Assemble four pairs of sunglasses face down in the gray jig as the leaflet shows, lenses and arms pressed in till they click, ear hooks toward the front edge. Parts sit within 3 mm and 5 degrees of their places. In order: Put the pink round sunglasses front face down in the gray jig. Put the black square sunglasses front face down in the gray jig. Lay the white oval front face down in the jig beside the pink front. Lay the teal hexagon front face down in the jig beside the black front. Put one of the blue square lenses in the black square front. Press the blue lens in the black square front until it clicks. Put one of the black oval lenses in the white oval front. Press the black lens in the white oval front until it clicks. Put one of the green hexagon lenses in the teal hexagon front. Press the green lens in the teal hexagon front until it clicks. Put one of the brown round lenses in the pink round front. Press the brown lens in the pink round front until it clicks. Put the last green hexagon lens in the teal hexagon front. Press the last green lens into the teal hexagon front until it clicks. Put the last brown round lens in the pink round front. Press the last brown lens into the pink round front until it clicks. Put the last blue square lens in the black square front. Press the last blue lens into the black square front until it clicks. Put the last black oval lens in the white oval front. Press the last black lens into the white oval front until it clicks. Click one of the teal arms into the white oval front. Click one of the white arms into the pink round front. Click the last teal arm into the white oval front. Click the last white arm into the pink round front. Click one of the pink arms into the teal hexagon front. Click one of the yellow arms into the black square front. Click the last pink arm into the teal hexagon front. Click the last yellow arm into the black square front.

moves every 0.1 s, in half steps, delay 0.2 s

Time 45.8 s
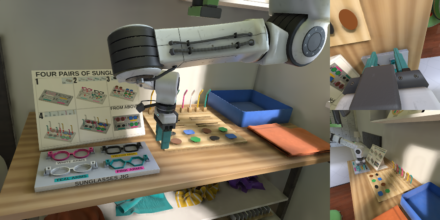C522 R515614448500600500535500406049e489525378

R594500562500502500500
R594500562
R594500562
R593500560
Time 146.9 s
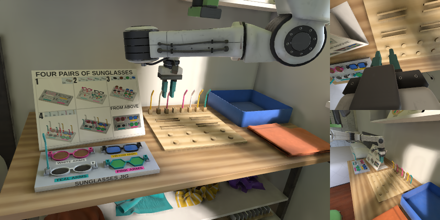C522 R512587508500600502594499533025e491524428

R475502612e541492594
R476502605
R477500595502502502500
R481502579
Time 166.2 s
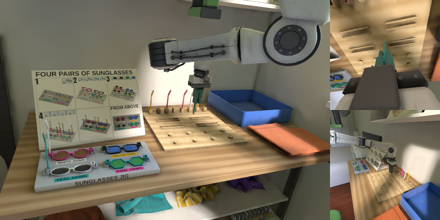C522 R545599519500600503594499534008e500533444

R431500411e462498402
R433500411e466494395
R434500413e474496396
R434500413e480492396
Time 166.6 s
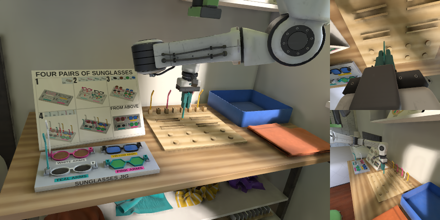C522 R530599500499600502594500534008e491533423

R432498413498498498500e486488397
R432498413e494490398
R432500415e500490399
R430500418e505486403
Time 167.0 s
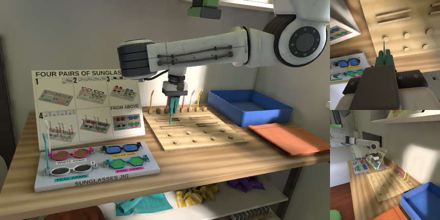C522 R515599481500600501594499535008e488531400

R428500418e509484408
R428500418
R428500418
R428498418
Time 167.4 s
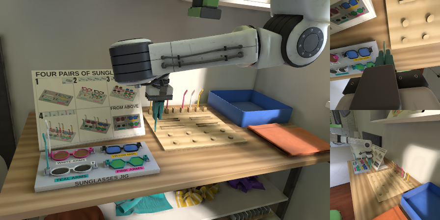C522 R499599463500600501594499535008e489528379

R428498418
R428500418498500500500e523482437
R428500418
R426500418
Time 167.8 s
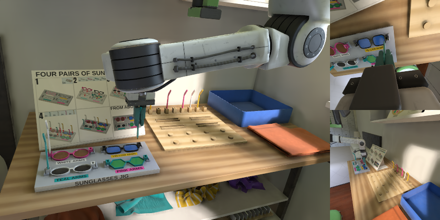C522 R483599446501600501594499535008e494526363

R428500418
R428498418498498502500
R433502423e517488470
R440506432
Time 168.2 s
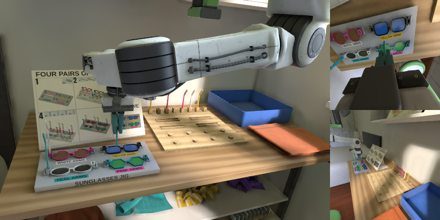C522 R467599428501600501594499535008e499524352

R456512451500500500500
R479518474
R493518493
R498512500
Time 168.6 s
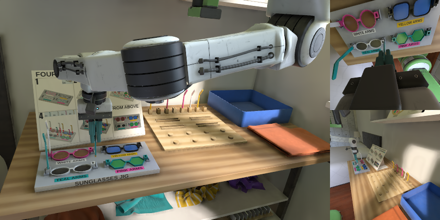C522 R455601416500600500594500535008e501525349

hold
hold
R502500500
hold
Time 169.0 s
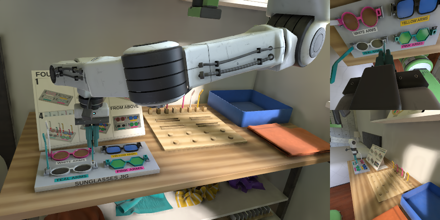C522 R455603415500600500594500535008e501526350

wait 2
R500502498500500498500
R502506498
R502508498498500498500
R502508500
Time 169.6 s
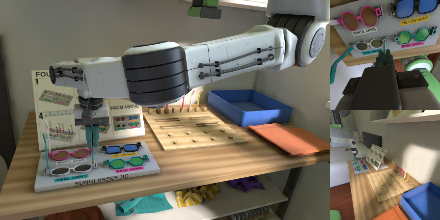C522 R455604415501600500594499535008e501526350

R500510500
R500512500
R500512498
R500510498
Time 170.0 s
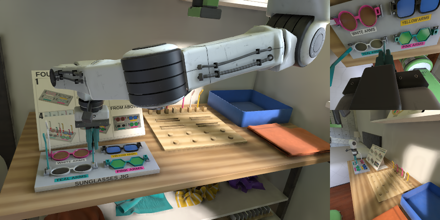C522 R455606415501600499594499535008e501527350

R500514498
R502518500
hold
R502516498
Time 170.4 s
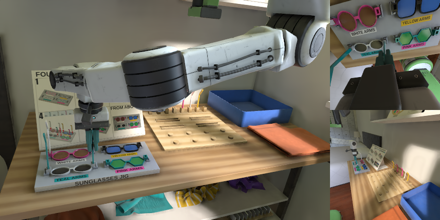C522 R455607415501600500594499535008e501528350

R502510498
R502506498
R502504498
hold
hold
R500500500500500500500
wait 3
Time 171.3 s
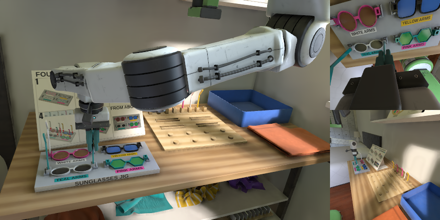C522 R455607415501600500594499535008e501528350

R500500500500500500517
hold
hold
hold
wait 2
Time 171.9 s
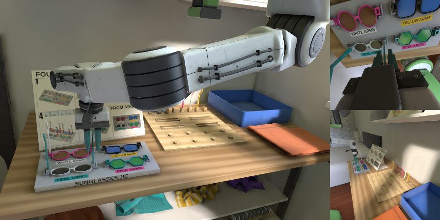C522 R455607415501600499594499535025e501528350

R500492502
R499478506
R495456513
R492428519
R499416528e484454514
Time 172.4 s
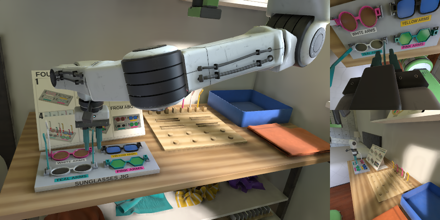C522 R455603416501600500593500536025e501526351

R517424544e484454516
R539444560
R560472569
R571494574
